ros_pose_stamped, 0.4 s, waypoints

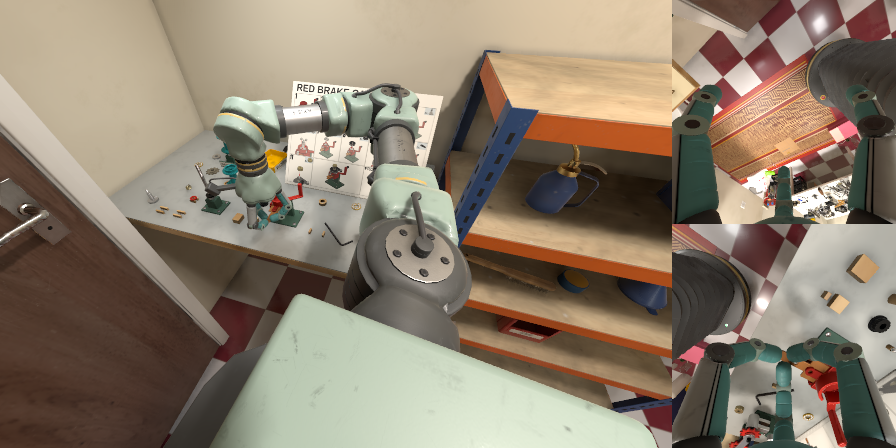R 364 -418 68, 0 2 -100, 11 -99 -2, 9, tips 0 -11 132, 10 6 133, -12 7 132. L 326 355 243, 0 0 -100, 0 -100 0, 142, tips 0 82 147, 71 -41 147, -71 -41 147. Base. Head -68 46. Camera 53 -90 502, 26 -64 -73, -93 -37 0
right_pose: {position: {x: 0.3643, y: -0.4183, z: 0.0682}, orientation: {x: -0.998, y: -0.055, z: -0.001, w: 0.012}}
right_gripper: {position: 0.0089}
right_thumb: {thumb_x: 0.0000, thumb_y: -0.0113, thumb_z: 0.1323}
right_index: {index_x: 0.0104, index_y: 0.0060, index_z: 0.1326}
right_middle: {middle_x: -0.0123, middle_y: 0.0068, middle_z: 0.1323}
left_pose: {position: {x: 0.3265, y: 0.3553, z: 0.2429}, orientation: {x: -1.000, y: 0.000, z: -0.001, w: 0.002}}
left_gripper: {position: 0.1421}
left_thumb: {thumb_x: 0.0000, thumb_y: 0.0820, thumb_z: 0.1466}
left_index: {index_x: 0.0711, index_y: -0.0411, index_z: 0.1465}
left_middle: {middle_x: -0.0711, middle_y: -0.0410, middle_z: 0.1465}
base: {forward: 0.0000, left: 0.0000, turn_left: 0.000}
head: {pan: -1.192, tilt: 0.800}

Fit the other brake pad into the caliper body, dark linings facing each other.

right_pose: {position: {x: 0.3655, y: -0.4366, z: 0.0673}, orientation: {x: -0.998, y: -0.055, z: -0.001, w: 0.002}}
right_gripper: {position: 0.0000}
right_thumb: {thumb_x: 0.0000, thumb_y: -0.0107, thumb_z: 0.1320}
right_index: {index_x: 0.0044, index_y: 0.0052, index_z: 0.1296}
right_middle: {middle_x: -0.0064, middle_y: 0.0056, middle_z: 0.1284}
left_pose: {position: {x: 0.3264, y: 0.3553, z: 0.2429}, orientation: {x: -1.000, y: 0.000, z: -0.001, w: 0.002}}
head: {pan: -1.190, tilt: 0.800}
